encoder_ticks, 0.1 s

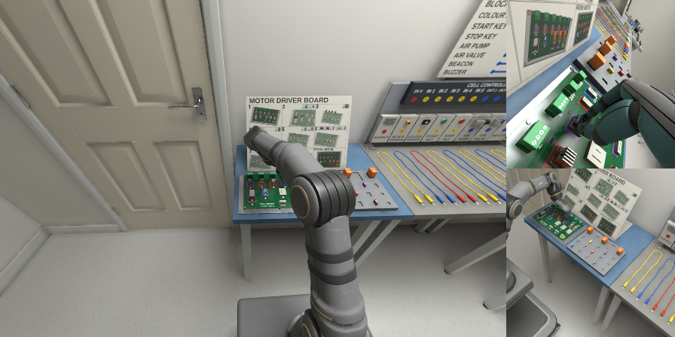R joints -6 33 12 76 -41 90 118, 518 4 43, -3 -2 -100, -8 -100 2, 0, tips 13 33 103, 13 50 105, 6 37 53. Torso joints 371. Base. Camera 22 154 550, 74 -5 -67, -6 -100 0
1984,2421,2184,2916,1578,3068,3387,0,13,33,103,13,50,105,6,37,53,371,0,0,2048

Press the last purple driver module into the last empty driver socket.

1984,2428,2183,2926,1579,3056,3394,0,19,67,81,21,15,82,6,37,54,370,0,0,2048
